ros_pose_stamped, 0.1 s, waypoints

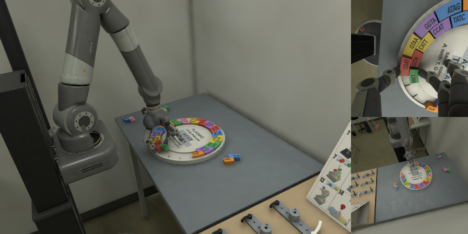R 375 74 54, 3 0 -100, 99 14 3, 43, tips 0 -35 176, 30 94 176, 0 32 178, -30 99 175. Base. Camera 25 -889 720, 37 80 -47, 88 -46 -9
pose: {position: {x: 0.3752, y: 0.0735, z: 0.0536}, orientation: {x: 0.655, y: 0.755, z: 0.010, w: 0.009}}
gripper: {position: 0.0435}
thumb: {thumb_x: 0.0000, thumb_y: -0.0348, thumb_z: 0.1757}
index: {index_x: 0.0303, index_y: 0.0944, index_z: 0.1763}
middle: {middle_x: 0.0000, middle_y: 0.0319, middle_z: 0.1778}
ring: {ring_x: -0.0303, ring_y: 0.0995, ring_z: 0.1749}
base: {forward: 0.0000, left: 0.0000, turn_left: 0.000}

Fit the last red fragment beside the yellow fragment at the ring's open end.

pose: {position: {x: 0.3755, y: 0.0737, z: 0.0487}, orientation: {x: 0.660, y: 0.752, z: 0.010, w: 0.009}}
gripper: {position: 0.0293}
thumb: {thumb_x: 0.0000, thumb_y: -0.0243, thumb_z: 0.1738}
index: {index_x: 0.0303, index_y: 0.0949, index_z: 0.1765}
middle: {middle_x: 0.0000, middle_y: 0.0174, middle_z: 0.1737}
ring: {ring_x: -0.0303, ring_y: 0.1002, ring_z: 0.1744}
base: {forward: 0.0002, left: 0.0000, turn_left: 0.000}
